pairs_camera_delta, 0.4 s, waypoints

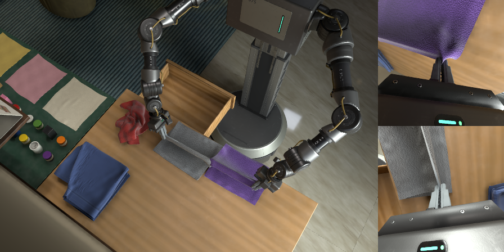R -120 47 1739, 19 74 65, -53 63 -56, 3. L 296 271 1617, -43 47 77, 74 68 0, 4. Base. Camera 2482, -3 -45 -89

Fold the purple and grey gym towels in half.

R: position x=-17 y=+33 z=+25 rotation rx=-1.3 ry=-0.9 rz=+0.7 grip=-3 | L: position x=-9 y=+35 z=+24 rotation rx=-3.2 ry=-1.3 rz=+0.8 grip=-1 | base forward=+0 left=+0 turn_left=+0.0
